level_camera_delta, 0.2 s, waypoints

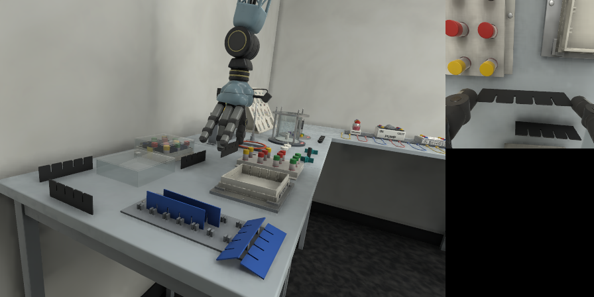R 43 149 743, -1 100 -2, -44 -2 -90, 120, tips 0 -67 180, 30 127 154, 0 76 179, -30 127 154. Camera 235, 2 23 97, 100 -9 0

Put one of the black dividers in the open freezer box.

R510482445497500501485t500512501i500501499m500485502r500501499
